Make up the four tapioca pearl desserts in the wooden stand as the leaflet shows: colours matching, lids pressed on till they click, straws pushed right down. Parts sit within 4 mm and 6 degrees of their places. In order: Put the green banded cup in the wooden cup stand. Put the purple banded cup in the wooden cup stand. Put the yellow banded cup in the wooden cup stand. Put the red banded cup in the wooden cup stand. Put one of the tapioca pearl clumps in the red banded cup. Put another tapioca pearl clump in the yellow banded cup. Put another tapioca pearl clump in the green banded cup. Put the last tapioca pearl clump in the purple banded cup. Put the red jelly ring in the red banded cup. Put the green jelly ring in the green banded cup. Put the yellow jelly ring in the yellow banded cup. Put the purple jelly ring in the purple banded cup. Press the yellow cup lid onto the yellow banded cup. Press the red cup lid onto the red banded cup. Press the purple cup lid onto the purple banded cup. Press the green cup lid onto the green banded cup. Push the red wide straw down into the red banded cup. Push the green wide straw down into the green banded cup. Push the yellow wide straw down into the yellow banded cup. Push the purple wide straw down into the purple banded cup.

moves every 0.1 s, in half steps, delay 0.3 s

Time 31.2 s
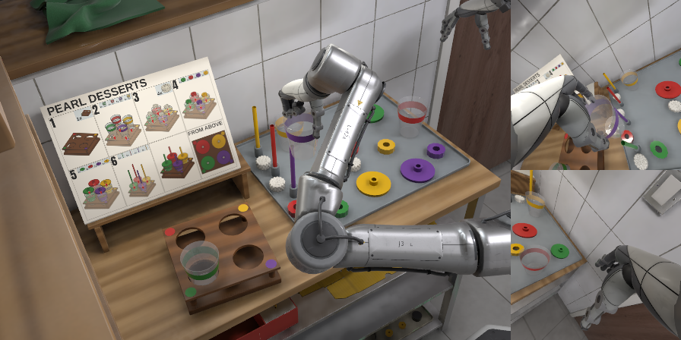C542 R635715607500600500420500560103t509490633i525612635m506613635r489613631e733697572 L509700500499600500567501426054t511497634i517402636m507451567r489454560e515694403

L436516408500472500500t499489500e542454409
L434522417500466500500t499489500
L440528429500464500500t499488500
L447536441499462502500t499488500
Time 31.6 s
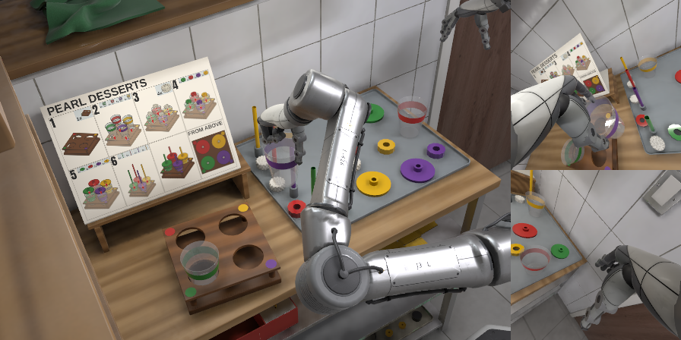C542 R635715606500600500420500560103t509490633i525612635m506613635r489613631e733697572 L498703482500600500575500434054t511497634i517402636m507451567r489454560e522686380

L453544448499462502500t499488501
L460554453499462502500t499488501
L467562461499464502500t499488501
L474576468499468502500t499488500
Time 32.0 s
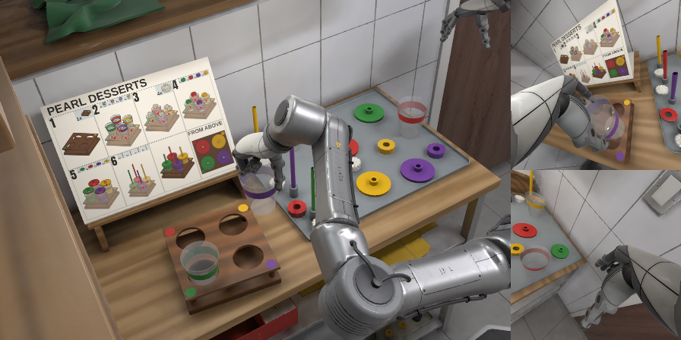C542 R635715607500600500420500560103t509490633i525612635m506613635r489613631e733697572 L483711467500600500591500460054t511497634i517403636m507451567r489454560e529679370

L482592477499470502500t499488500
L489584485500478500500t499488500
L498554493500488500500t499488500
L502526497t499488500
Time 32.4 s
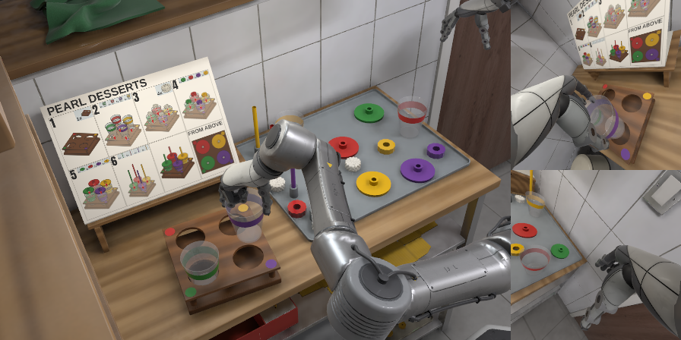C542 R635715607500600500420500560103t509490633i525612635m506613635r489613631e733697572 L477725461500600500598500480054t511497634i517402636m507451567r489454560e529679369

L504510498t499488500
L503504500t499488500
Lt499488500
Lt499488501
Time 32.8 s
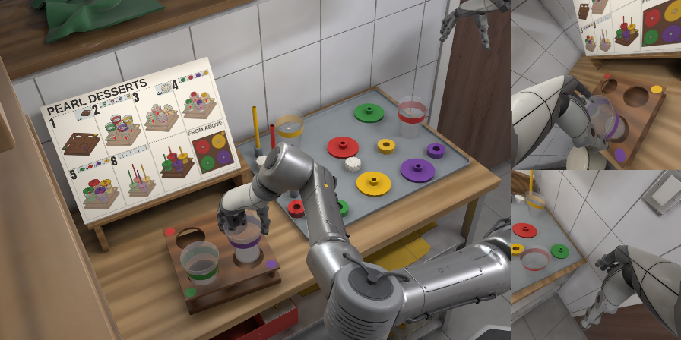C542 R635715607500600500420500560103t509490633i525612635m506613635r489613631e733697572 L476736459500600500599500488054t511497634i517402636m507451567r489454560e528682370

Lt499488501
Lt499488500
Lt499488500
Lt499488500
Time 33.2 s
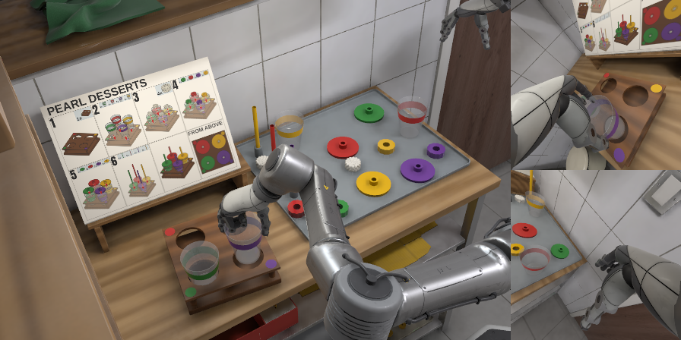C542 R635715607500600500420500560103t509490633i525612635m506613635r489613631e733697572 L476736460500600500599500488054t511497634i517402636m507451567r489454560e528682370

Lt499488500
Lt499488500
L504498498t499488500
Lt499488501
Lt499488501
Lt499488500
Lt499488500
L503500500t499488500
L503516500499500502500t499488500
L503536500496500502500t499488500
L503550500496500502500t499488500
L503550500t499488501
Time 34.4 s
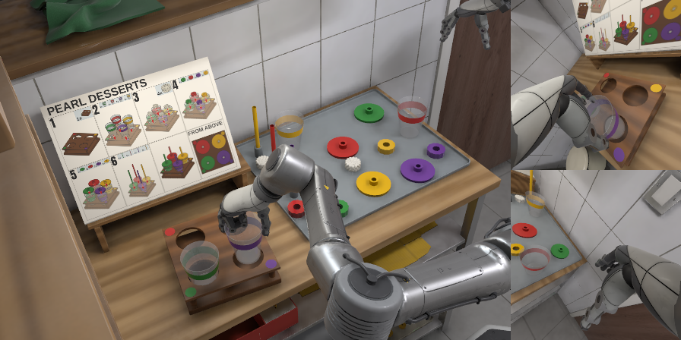C542 R635715607500600500420500560103t509490633i525612635m506613635r489613631e733697572 L477737460500600500599500488054t511497634i517402636m507451567r489454560e528683370

L504538498t499488501
L502520497t499488500
L501506498t499488500
Lt499488500
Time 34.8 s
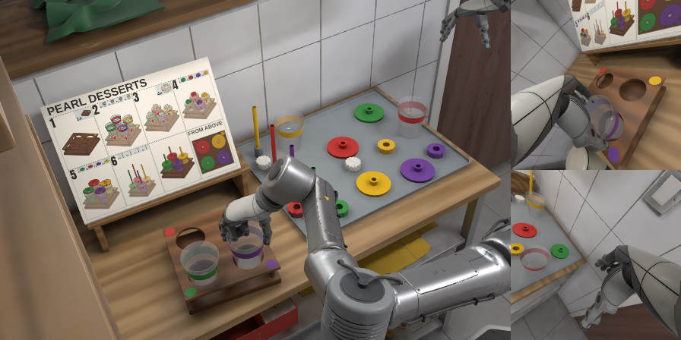C542 R635715607500600500420500560103t509490633i525612635m506613635r489613631e733697572 L477747460499600497599501488054t511497634i517403636m507451567r489454560e526687371

Lt499488500
Lt499488500
Lt499491500i500508500
Lt500497500i500503500
L504498498t500501500i500499500
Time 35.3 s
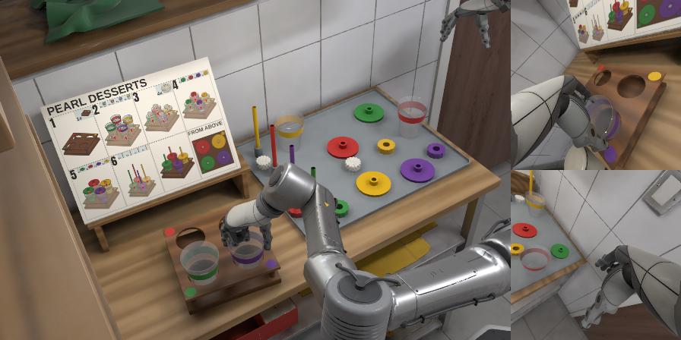C542 R635715607500600500420500560103t509490633i525612635m506613635r489613631e733697572 L476749460499600497599501488054t511497634i517402636m507451567r489454560e526688371

hold
Li500499500
Lt500501500
Lt499503500i500497500
Lt499505500i500494500m500501504r500501503
Lm500502507r500502506
Lm500502508r500503507
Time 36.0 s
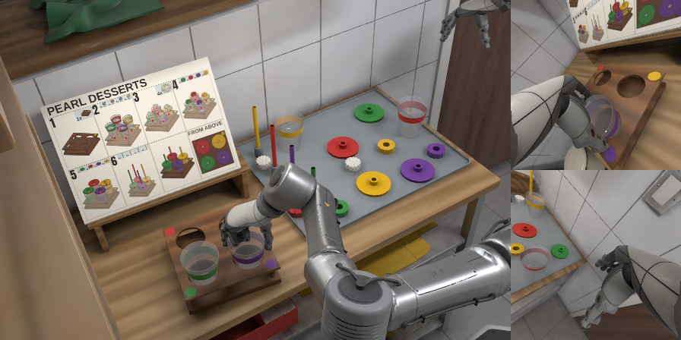C542 R635715607500600500420500560103t509490633i525612635m506613635r489613631e733697572 L477749460499600497599501488059t510500634i516399635m507451567r489454560e526688371

Lm500500507r500501506
Lm500500505r500500504
Lr500500503
Lm500500502
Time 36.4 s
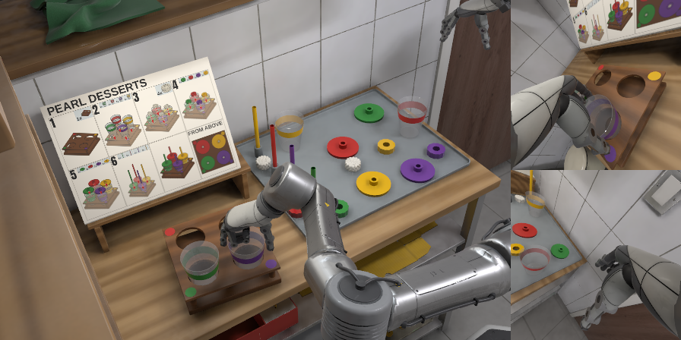C542 R635715607500600500420500560103t509490633i525612635m506613635r489613631e733697572 L477749460499600497599501488064t510504634i516394635m507453576r489457568e526688371

hold
L501496498t500501500i500499500
L501482498t500503500i500497500
L503464500
L503436502
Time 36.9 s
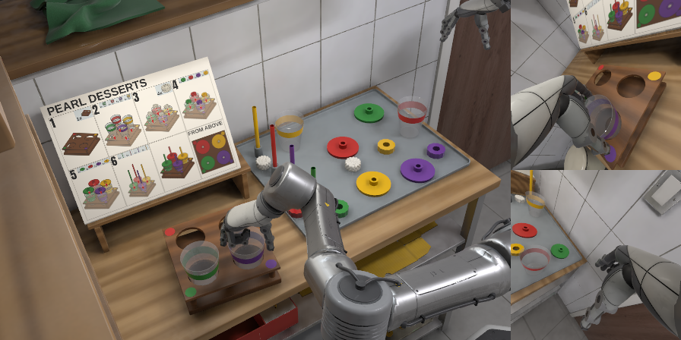C542 R635715607500600500420500560103t509490633i525612635m506613635r489613631e733697572 L477749460499600497599501488066t510505633i516393635m507453580r489457571e526688371

L506416509500504500500
L511416523500508500500
L516430536500510500500
L521446555500514500500
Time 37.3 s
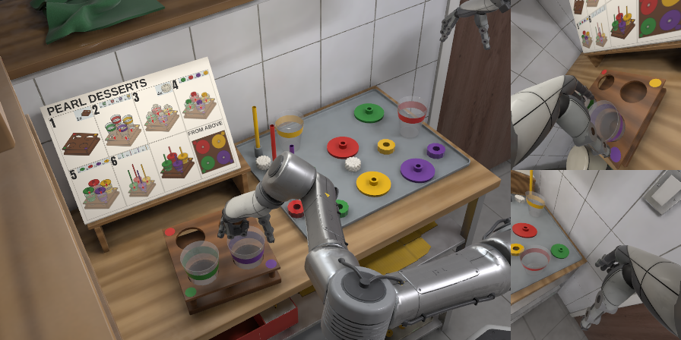C542 R635715607500600500420500560103t509490633i525612635m506613635r489613631e733697572 L477737461499600498599501487069t509507633i516391635m507453580r489457571e527684371

L528458573500516500500
L534468589500518500500e456558587
L537476599500520500500e461548598
L539480603500520500500e467544600
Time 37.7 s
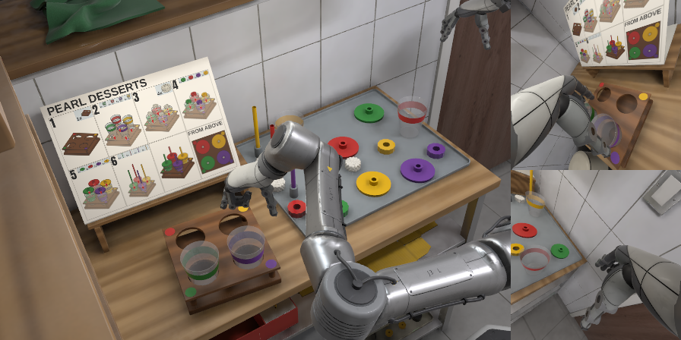C542 R635715607500600500420500560103t509490633i525612635m506613635r489613631e733697572 L482724474499600498597501476069t509507633i516391635m507453580r489457571e521692379

L537484602502518501500
L536488603503518500500
L533492604501516498500
L533494604500512500500
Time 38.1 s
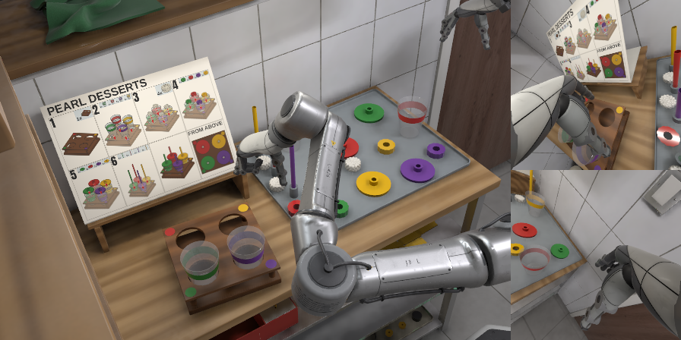C542 R635715607500600500420500560103t509490633i525612635m506613635r489613631e733697572 L489721493498600498593501464069t509507633i516391635m507453580r489457571e514701400

L532498605502510501500
L532502605503508500500
L527506605503506500500
L526510603
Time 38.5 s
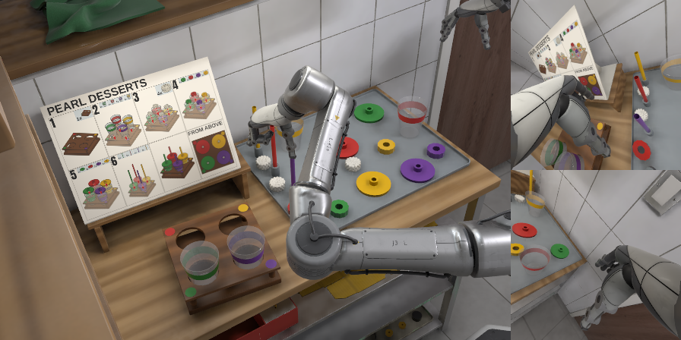C542 R635715607500600500420500560103t509490633i525612635m506613635r489613631e733697572 L496720519499600498589500455069t509507633i516391635m507453580r489457571e513705423

L523514604
L520518604503496502500e531502600
L519522603503494502500
L517528602503492502500
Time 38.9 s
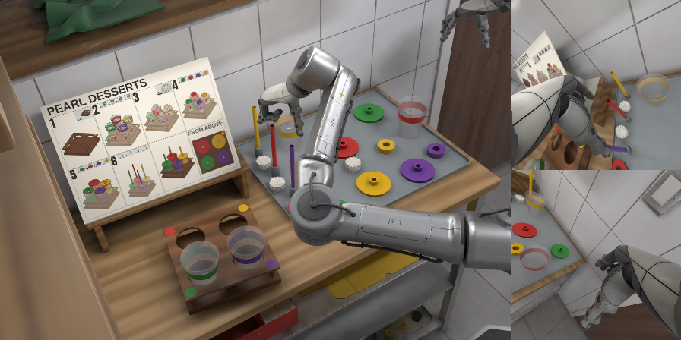C542 R635715607500600500420500560103t509490633i525612635m506613635r489613631e733697572 L501722538500600498588499453069t509507633i516391635m507453580r489457571e518707445

L515532601504490501500
L512542595504488501500
L510550584502490501500
L506548556503492502500
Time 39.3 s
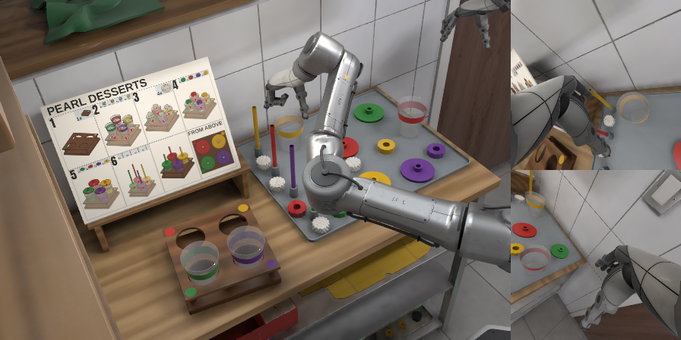C542 R635715607500600500420500560103t509490633i525612635m506613635r489613631e733697572 L505728561500600499591499458069t509507633i516391635m507453580r489457571e527707465

L503542527
L496534505
L497524498
L498512496
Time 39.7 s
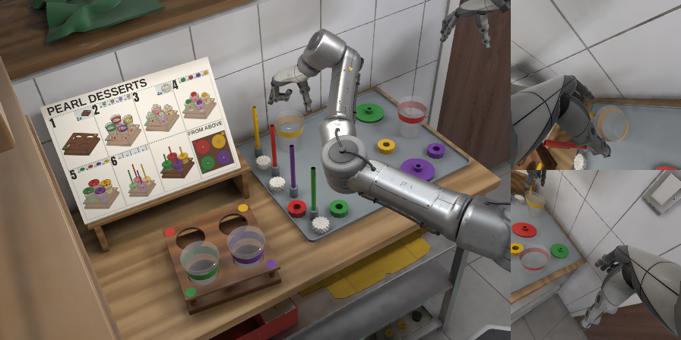C542 R636715607500600500420500560103t509490633i525612635m506613635r489613631e733697572 L507737574500600499593500463069t509507633i516391635m507453580r489457571e536710477

hold
hold
L501498496
L501502496
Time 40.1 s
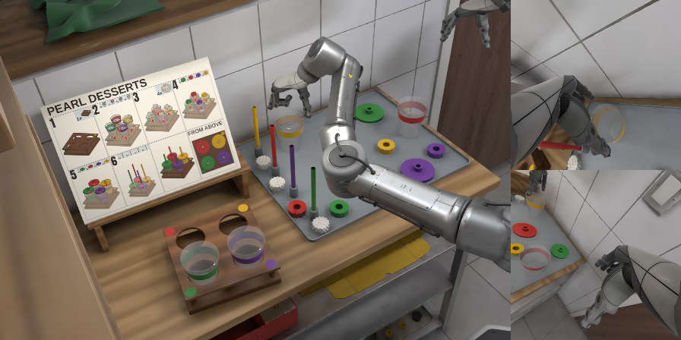C542 R636715607500600500420500560103t509490633i525612635m506613635r489613631e733697572 L507741575499600500593501463069t509507633i516391635m507453580r489457571e536712477

L498520496
L497540498e503518502
L498548499e503518500
L500544497e503520502
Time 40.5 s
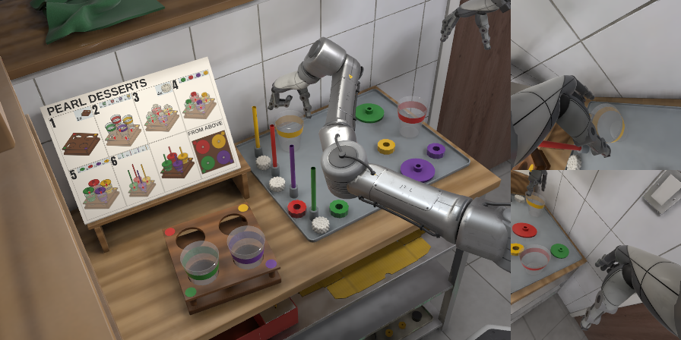C542 R636715607500600500420500560103t509490633i525612635m506613635r489613631e733697572 L507744574499600500593501463069t509507633i516391635m507453580r489457571e536713477

L501528496
L501514496
hold
hold
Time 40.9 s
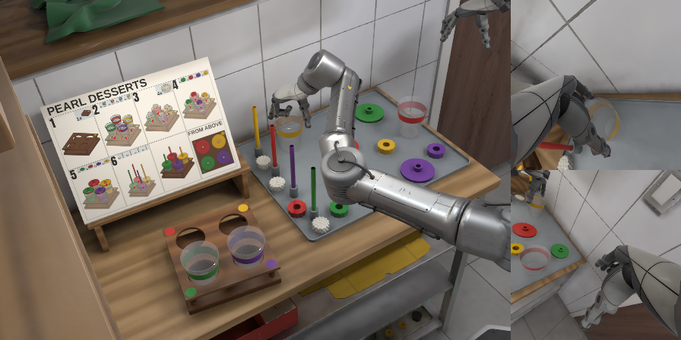C542 R636715607500600500420500560103t509490633i525612635m506613635r489613631e733697571 L507752575499600500593501463069t509507633i516391635m507453580r489457571e535717476

hold
hold
hold
L498498496
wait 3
Lt501496500i500504500
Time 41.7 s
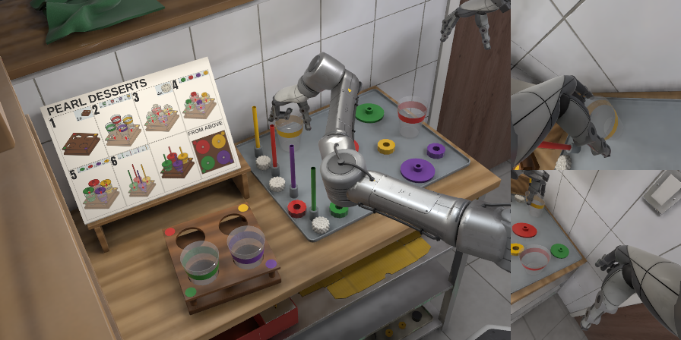C542 R636715607500600500420500560103t509490633i525612635m506613635r489613631e733697572 L506752574499600500593501463069t509507633i516391635m507453580r489457571e535718476

Lt501494500i500505500
Lt501495500i500505500
Lt501495500i500505500
Lt501494500i500505500
Lt501494500i500504500
Lt501498500i500505500
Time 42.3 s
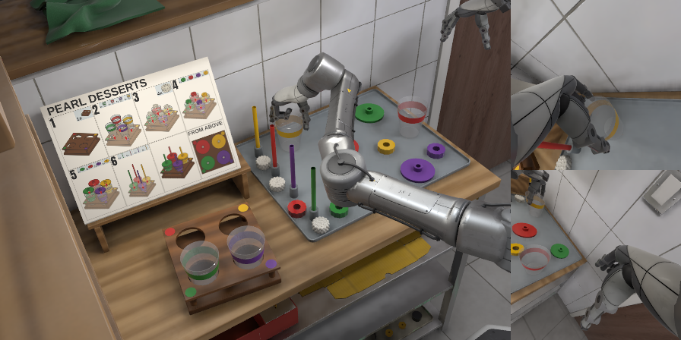C542 R636715607500600500420500560103t509490633i525612635m506613635r489613631e733697572 L506752574499600500593501463059t510500634i516398636m507453580r489457571e535718476

Lt500496501
Lt500491501i500508501m500500497r500500498
Lt500486501i500510501r500500497
L501492496t500487500i500511501m500500496r500500497
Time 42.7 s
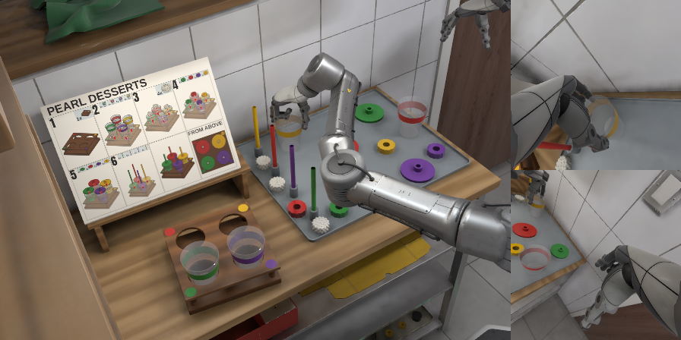C542 R636715607500600500420500560103t509490633i525612635m506613635r489613631e733697572 L506752574499600500593501463054t511498633i517402635m507453580r489457571e535718476

L501480496t500487500m500500497r500500497
L502452494500502500500t500488500m500500497r500500497
L503418490500510500500t500488500m500500497r500500497
L506396482500516500500t500488500i501512501m500500497r500499497
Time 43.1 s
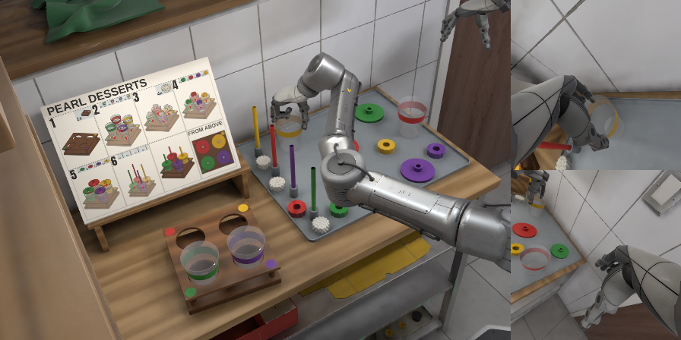C542 R636715607500600500420500560103t509490633i525612635m506613635r489613631e733697572 L506751574499600500593501463052t511496634i516402636m507453576r489457568e535717476

L509392472498520499500t500488500m500500497r500499497
L514398458498526499500t500488500m500500497r500499497e473450465
L518404441500530500500t500488500m500500497
L523414428501534498500t500488500m500499498r500499498
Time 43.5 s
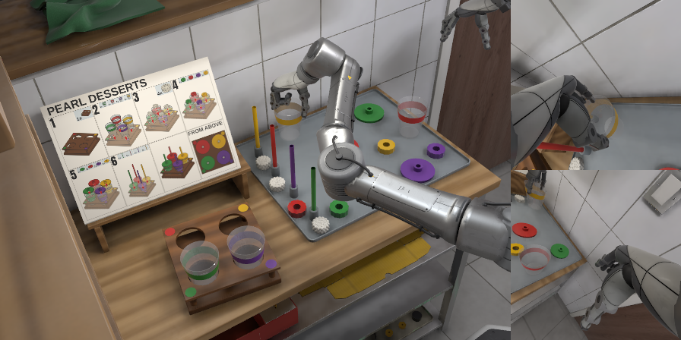C542 R636715607500600500420500560103t509490633i525612635m506613635r489613631e733697572 L507734572499600500590501456052t511496634i517402636m507453572r489456564e532708473

L529428417500534497500t500488500m500499498
L530442408498534499500t500487500m500499499r500498499
L532456402497532498500t500487500
L527464399498526496500t500487500
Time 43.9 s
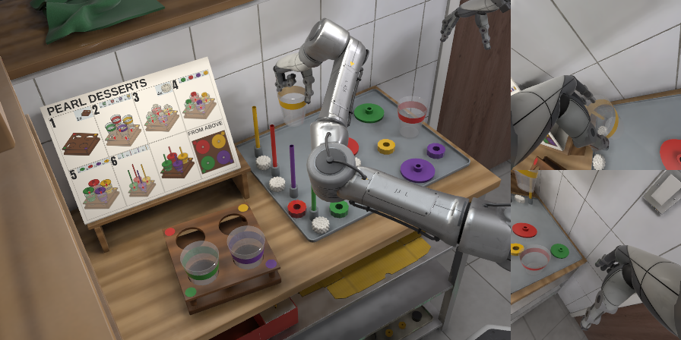C542 R636715607500600500420500560103t509490633i525612635m506613635r489613631e733697571 L512714557499600501576502434053t511496634i517403636m507452568r489455561e524701459

L519470400498520496500t500488500e474488411
L506470400497514498500t500488500e480482413
L489470400497508498500t500488500e484488414
L471474401t500487500
